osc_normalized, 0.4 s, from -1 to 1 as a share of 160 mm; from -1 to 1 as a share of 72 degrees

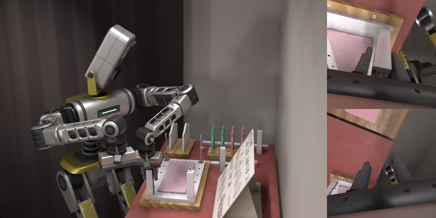R 550 -269 275, 0 0 -100, -34 -94 0, 46. L 347 24 121, -14 20 -97, -81 -59 0, 38. Base. Camera 1569 -951 951, -71 62 -32, 66 75 -3

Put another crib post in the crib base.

[0.000, 0.000, 0.000, 0.000, 0.000, 0.000, 0.17, 0.000, 0.018, 0.313, 0.001, -0.003, 0.003, 0.23, 0.000, 0.000, 0.000]
